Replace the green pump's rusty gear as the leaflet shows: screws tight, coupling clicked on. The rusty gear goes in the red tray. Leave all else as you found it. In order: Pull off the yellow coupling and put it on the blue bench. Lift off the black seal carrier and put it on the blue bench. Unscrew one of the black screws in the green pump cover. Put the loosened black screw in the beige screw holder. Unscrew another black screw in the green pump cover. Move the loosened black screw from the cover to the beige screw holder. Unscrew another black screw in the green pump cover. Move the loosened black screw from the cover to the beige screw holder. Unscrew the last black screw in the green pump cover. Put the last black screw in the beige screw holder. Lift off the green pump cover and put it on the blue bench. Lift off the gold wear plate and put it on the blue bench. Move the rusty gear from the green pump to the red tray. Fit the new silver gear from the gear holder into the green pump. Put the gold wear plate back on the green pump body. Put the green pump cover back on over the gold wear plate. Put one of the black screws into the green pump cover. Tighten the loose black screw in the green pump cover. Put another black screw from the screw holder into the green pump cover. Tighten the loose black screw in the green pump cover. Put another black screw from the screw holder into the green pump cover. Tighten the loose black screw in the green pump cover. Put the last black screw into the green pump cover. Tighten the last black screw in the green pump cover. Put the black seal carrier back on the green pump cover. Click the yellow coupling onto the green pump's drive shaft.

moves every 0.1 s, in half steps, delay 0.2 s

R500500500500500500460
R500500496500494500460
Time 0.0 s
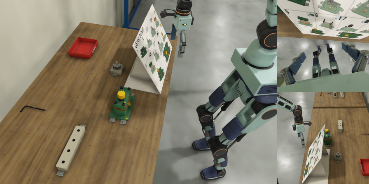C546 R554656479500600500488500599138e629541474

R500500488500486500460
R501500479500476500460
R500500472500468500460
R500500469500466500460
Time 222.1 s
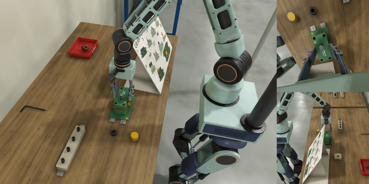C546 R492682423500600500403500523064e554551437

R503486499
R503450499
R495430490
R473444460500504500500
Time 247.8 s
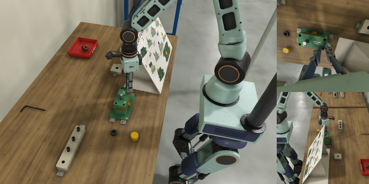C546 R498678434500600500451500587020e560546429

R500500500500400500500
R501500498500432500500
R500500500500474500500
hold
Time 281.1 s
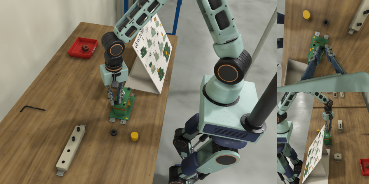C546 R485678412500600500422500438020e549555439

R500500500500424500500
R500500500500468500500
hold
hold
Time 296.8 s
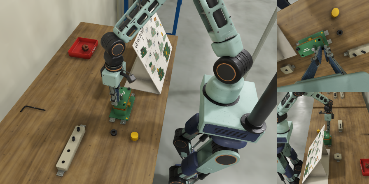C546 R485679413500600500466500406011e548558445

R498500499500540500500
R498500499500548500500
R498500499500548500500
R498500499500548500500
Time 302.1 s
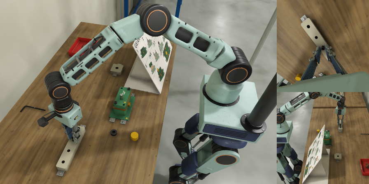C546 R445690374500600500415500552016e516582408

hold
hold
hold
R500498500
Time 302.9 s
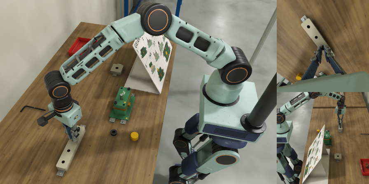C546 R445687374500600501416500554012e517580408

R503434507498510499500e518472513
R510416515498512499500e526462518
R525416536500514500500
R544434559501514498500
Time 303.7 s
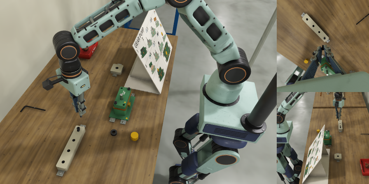C546 R459662393499600500428499569012e535560418

R565500590499516497500
R566500591499516497500
R565500590501514498500
R563502589501514498500
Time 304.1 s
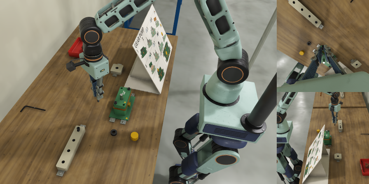C546 R473662413499600499436500577012e548551424

R563508589501516498500
R561514588501516498500
R548526568501512498500
R531538545501510498500
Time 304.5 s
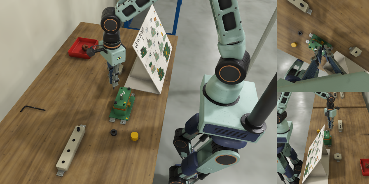C546 R487664432499600500446500584012e560546427

R515532521
R506516506
hold
R500500500
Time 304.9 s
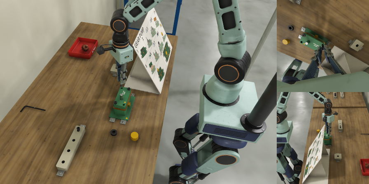C546 R490670436500600500448500586012e559546429

hold
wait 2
R500506500
R500510500
R500512500
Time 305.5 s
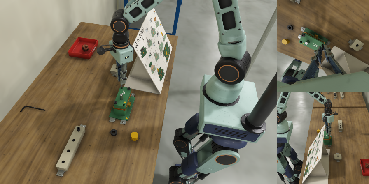C546 R490670436500600500448500586012e559546429

R500512500
R500510500
R500510500
R500512500
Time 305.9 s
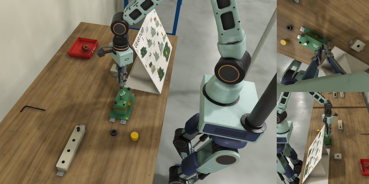C546 R490673436500600500448500586012e558547430

R501512498
R500512500
R500512500
R500510500
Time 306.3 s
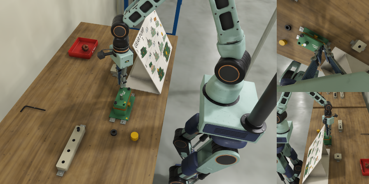C546 R490675436500600500448500586012e556548431

R501510498
R501510498
R500512500
hold
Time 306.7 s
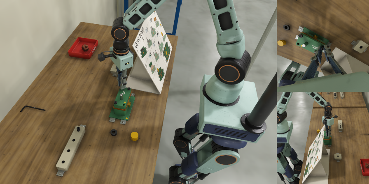C546 R490678436500600500448500586012e555549431

R502504501
hold
hold
R502500501499544502500
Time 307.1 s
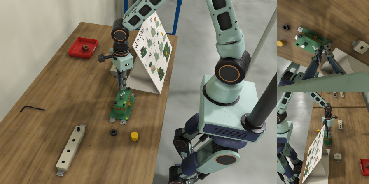C546 R490679436500600500448500586012e554549432

R502502501499586502500
R500502500500602500500
R502502501500602500500
R501502503500602500500
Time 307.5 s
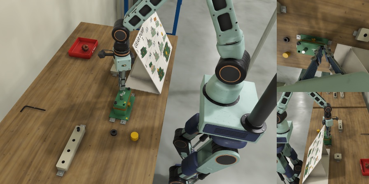C546 R490679436499600500507500600012e554548428

R501502503498604499500e495500485
R502502504498604499500
R501502505500600500500
R501502505500604500500
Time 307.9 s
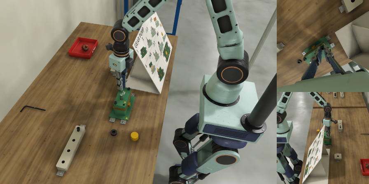C546 R490679435500600500574500567012e553548424

R503502507500604500500
R503502507500600500500
R505502508500600500500
R505502508500602500500
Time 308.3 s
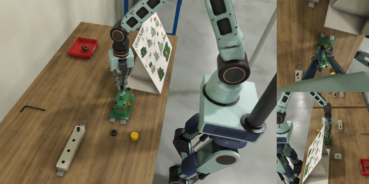C546 R490679435499600500600501505012e552548419

R507504509500604500500
R508504507500604500500
R509504508501602498500
R509504508499602497500
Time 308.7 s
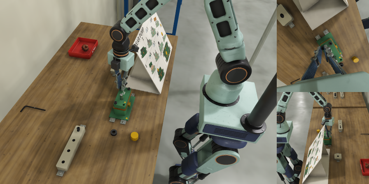C546 R489679435498600500569501427012e551548414

R510504506499598497500
R510504506499560497500e495504492
R510504506502522497500
hold
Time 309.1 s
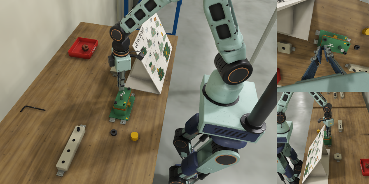C546 R489679435498600500520500402012e550549410

hold
R502500501500500500500
hold
hold
hold
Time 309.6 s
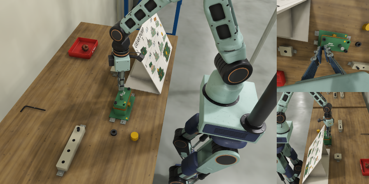C546 R489679435498600500519500402012e550549410

R500500500500500500500
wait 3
R500500500500500500510
R500500500500500500507
hold
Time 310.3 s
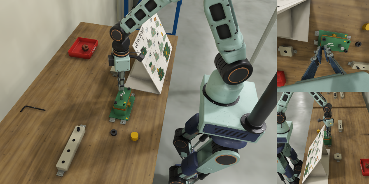C546 R489679435498600500519500402012e550549410

hold
hold
R502498501501490498500
R503494502500474496500
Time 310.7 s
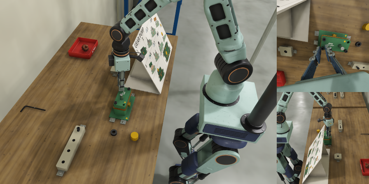C546 R489679435498600500519500402019e550549410

R503494502501448498500
R502498501500420500500
R502500501501402498500
R500500500501398498500
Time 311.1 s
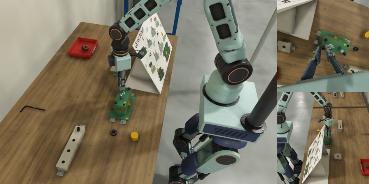C546 R490678436499600500547500412019e551549412

R498500499500400500500
R500498500500400500500
R500498500500398500500
R500500500500398500500
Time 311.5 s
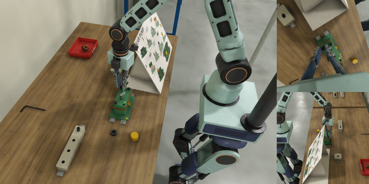C546 R490678436500600500598500479019e552548417

R500502500500400500500
R500500500500400500500
R500500500500398500500
R500500500500400500500
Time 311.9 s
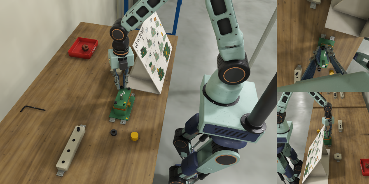C546 R490678436500600500584500554019e553548421

R500500500502398501500
R500500500502398501500
R500500500501400498500
R500500500501398498500
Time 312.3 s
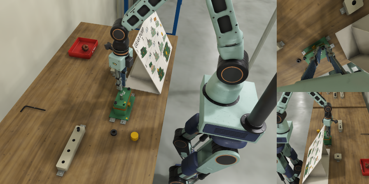C546 R490678436499600500523500597019e554548426

R498500499500398500500
R501500498500398500500
R500500500500426500500
R500500500500466500500
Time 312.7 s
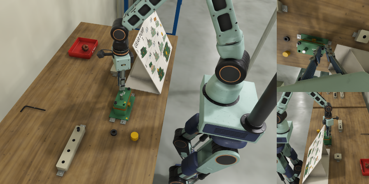C546 R490678436500600500448500585019e555549431

hold
hold
R500500500500502500481
hold
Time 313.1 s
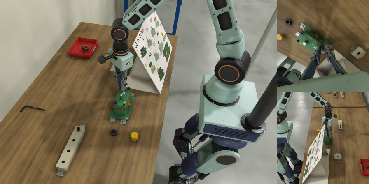C546 R490678436500600500435500576019e555549432

hold
hold
hold
hold
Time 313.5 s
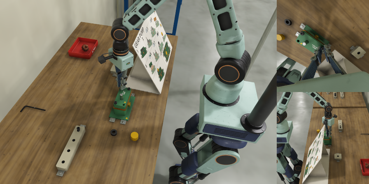C546 R490678436500600500436500577012e555549432

R500500500
R500500500500528500500
R500500500500572500500
R500500500500598500500
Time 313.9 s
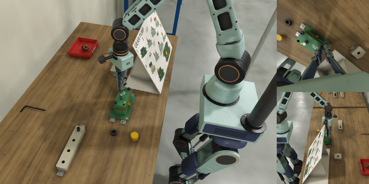C546 R490678436500600500443500582012e555549431

R500500500500606500500e497498482
R500500500500606500500
R500500500499606502500
R500500500499604502500
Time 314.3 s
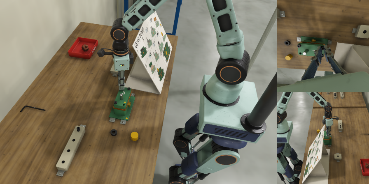C546 R490678436500600500517500599012e554548426

R500500500498604499500
R500500500498606499500
R502500501500606500500
R502500501500606500500
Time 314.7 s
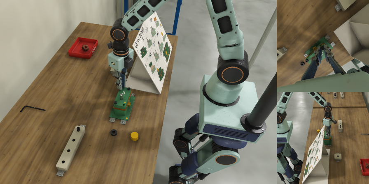C546 R490678436500600500583500556012e553548422

R502500501500606500500
R502502501500604500500
R502502501500604500500
R502502501500604500500
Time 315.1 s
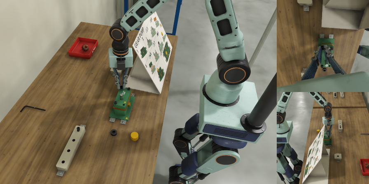C546 R490678436500600500598500478011e551548416

R502502501500606500500
R502502501500608500500
R502502501500606500500
R502502501500578500500
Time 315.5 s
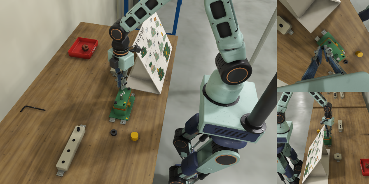C546 R490678436500600500551500414011e550549411

R502502501500532500500
R502502501500506500500
hold
R500500500500500500500
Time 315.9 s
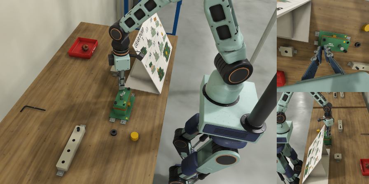C546 R490678436499600500519500402011e550549409

hold
hold
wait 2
R500500500500500500510
R500500500500500500508
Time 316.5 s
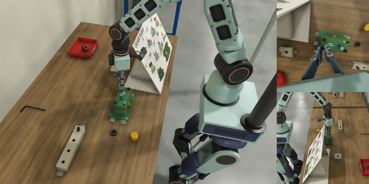C546 R490678436499600500518500402011e550549409

hold
hold
R500500500500478500500
R502502501500436500500
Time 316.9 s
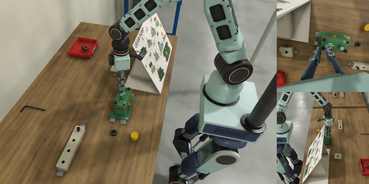C546 R490678436500600500518500402019e550549409

R501502503500404500500
R499500502503396499500
R498498499502396501500
R499500497500394500500
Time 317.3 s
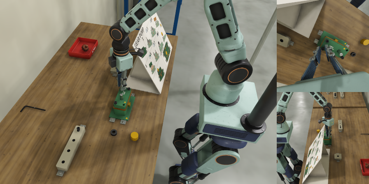C546 R490678436500600500565500424019e550549413

R500500500500392500500
R499500502500394500500
R500500500501394498500
R500500500501394498500
